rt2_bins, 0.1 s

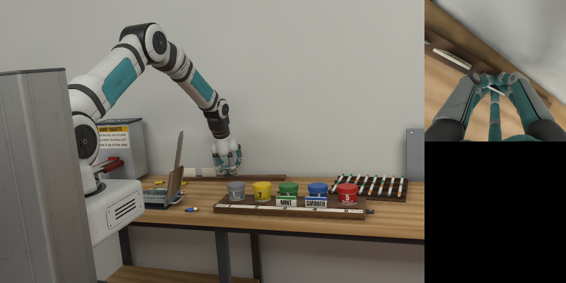R 801 -70 42, 37 2 -93, -25 -96 -12, 8, tips 0 -12 145, 9 -4 143, 7 7 144, -9 10 145, -14 -3 145. Base. Camera -590 -599 427, 91 38 -18, 37 -92 -9

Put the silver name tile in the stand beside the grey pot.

0 126 128 128 128 128 128 255 128 126 129 130 128 130 130 130 130 127 130 130 126 127 130 128 128 128
